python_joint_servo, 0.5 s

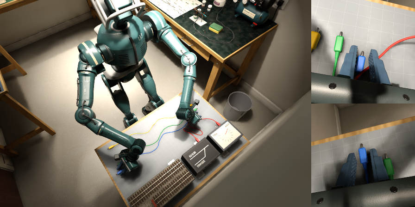R joints 71 37 -87 66 -135 98 123, 556 -406 22, 0 -66 -75, -100 1 -1, 25. L joints 82 2 -111 52 -111 99 140, 561 158 20, 4 65 -76, 100 -5 1, 22. Torso joints 383. Base. Camera 847 -353 1057, -43 29 -86, 60 80 -3
right.servo_j([1.240, 0.645, -1.523, 1.160, -2.363, 1.715, 2.150])
right.gripper.move(0.025)
left.servo_j([1.424, 0.041, -1.930, 0.903, -1.937, 1.730, 2.445])
left.gripper.move(0.022)
torso.move(0.383)
base.move(0.000, 0.000, 0.000)

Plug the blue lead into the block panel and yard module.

right.servo_j([1.234, 0.644, -1.525, 1.148, -2.366, 1.702, 2.148])
left.servo_j([1.411, -0.016, -1.925, 0.845, -1.934, 1.738, 2.441])
